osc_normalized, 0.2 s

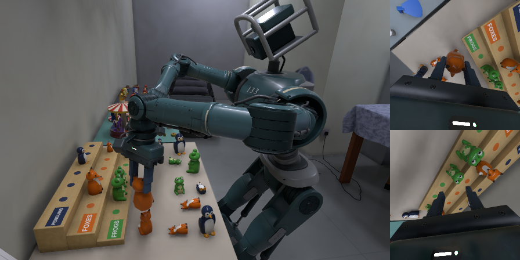R 541 34 158, 46 1 -89, 58 75 31, 50. L 495 283 178, 9 10 -99, 70 -72 -1, 41. Base. Camera 443 837 558, -15 -91 -38, -99 15 3

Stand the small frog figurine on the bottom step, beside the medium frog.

[-0.307, 0.093, -0.050, 0.105, 0.213, -0.269, 0.08, 0.293, -0.157, 0.022, -0.008, -0.008, -0.340, 0.40, 0.000, 0.000, 0.000]
